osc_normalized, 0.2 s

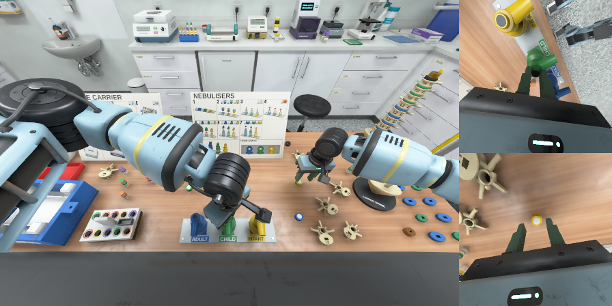R 484 -299 55, 1 2 -100, -3 100 2, 41. L 309 4 144, 1 0 -100, -73 68 0, 17. Base. Head 0 50. Camera 167 0 592, 64 0 -77, 0 -100 0

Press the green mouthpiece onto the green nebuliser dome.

[0.000, 0.000, 0.000, 0.000, 0.000, 0.000, 0.25, 0.002, 0.000, -0.040, 0.000, 0.000, 0.000, 0.85, 0.000, 0.000, 0.000, 0.000, 0.000]
